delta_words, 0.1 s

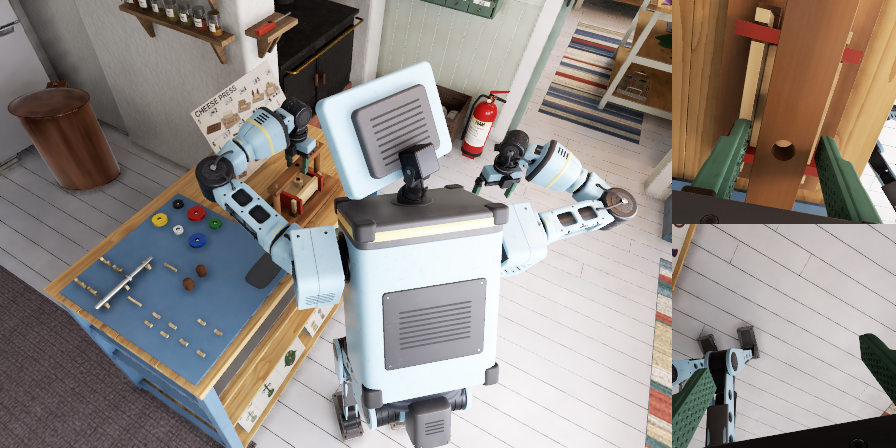R 546 954 954, 0 100 1, 98 -1 21, 110. L -86 925 1033, -1 100 0, 86 1 -51, 50. Base. Camera 1892, 3 76 65, 100 -4 0

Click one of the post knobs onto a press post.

R right 0 L up 32 tipaway 0
